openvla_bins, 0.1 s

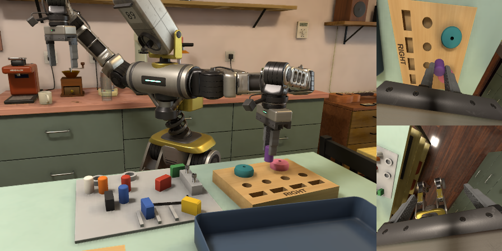R -423 -211 1050, -1 96 27, -83 -16 54, 110. L 228 65 867, -2 96 28, -23 -27 93, 23. Base. Camera 408, 1 -96 -27

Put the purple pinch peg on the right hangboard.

128 128 128 128 128 128 255 147 128 128 129 120 125 1 128 128 128
